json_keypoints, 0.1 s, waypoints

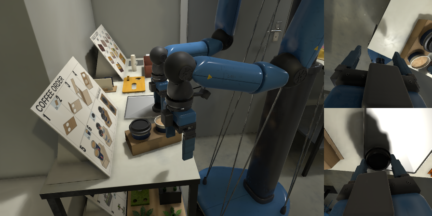R 422 -164 900, 0 0 -100, 7 -100 0, 68. L 492 198 982, 0 0 -100, 7 -100 0, 94. Base. Camera 681 632 1381, -27 -82 -51, -94 33 -3
{"right": {"points": [422.8, -163.8, 1020.4, 419.4, -119.6, 900.4, 425.5, -207.9, 900.4]}, "left": {"points": [491.4, 197.9, 1102.4, 495.8, 141.2, 982.4, 487.6, 254.9, 982.4]}, "base": [0.0, 0.0, 0.000]}

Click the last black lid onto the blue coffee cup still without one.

{"right": {"points": [441.1, -107.0, 1070.4, 439.4, -67.2, 950.3, 445.1, -147.1, 950.4]}, "left": {"points": [490.8, 198.6, 1101.6, 495.3, 141.8, 981.6, 487.1, 255.5, 981.6]}, "base": [0.0, 0.5, -0.001]}
